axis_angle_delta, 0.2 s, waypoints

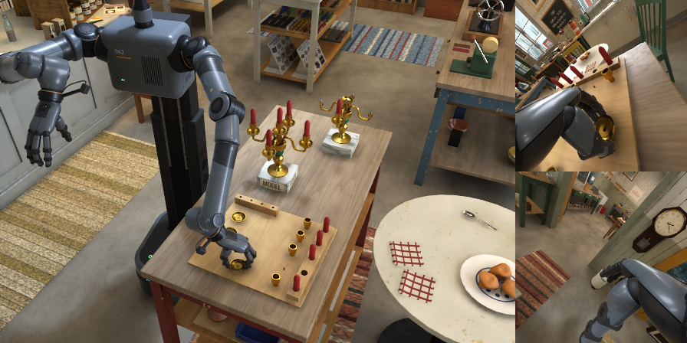R 607 -26 423, 0 0 -100, 100 0 0, 96, tips 17 -13 122, 29 106 123, 6 107 125, -18 107 121. L 557 487 29, 0 3 -100, 30 -95 -3, 45, tips 17 -14 124, 26 -75 125, 6 -77 125, -13 -40 63. Base. Camera 1475 805 1205, -75 -21 -63, -27 96 0

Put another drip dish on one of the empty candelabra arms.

right position: 0.0 0.0 0.0; rotation: -0.35 -0.94 -0.01 0.1; thumb: 0.0 0.0 0.0
left position: -0.1 0.5 2.2; rotation: -0.02 -0.06 1.00 0.7; gripper: 3.0; thumb: 0.1 -1.2 -0.1; index: -0.1 0.7 -0.1; middle: 0.0 0.8 -0.2; ring: 0.0 0.0 -0.2
base: 0.0 0.0 0.0
